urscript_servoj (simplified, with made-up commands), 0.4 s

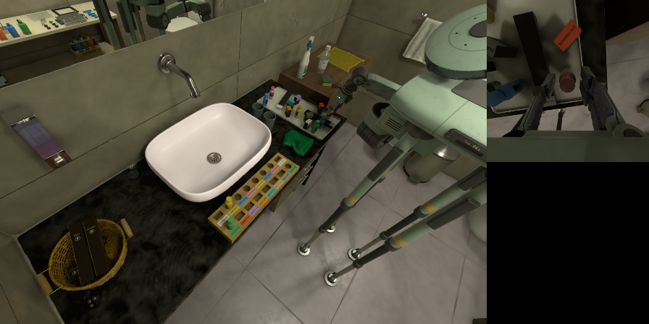R joints 104 88 -76 137 -87 91 31, 535 -186 67, 21 1 -98, 4 -100 0, 44. Torso joints 617. Base. Camera 38 905 864, 46 -42 -78, -60 -80 7
servoj([1.8090, 1.5322, -1.3182, 2.3968, -1.5195, 1.5925, 0.5488])
rq_move(162)
set_torso([0.617])
set_base([0.000, 0.000, 0.0000])

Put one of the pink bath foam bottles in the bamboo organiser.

servoj([1.8126, 1.5241, -1.3367, 2.4030, -1.5392, 1.5849, 0.5491])
set_base([0.000, 0.000, 0.0001])
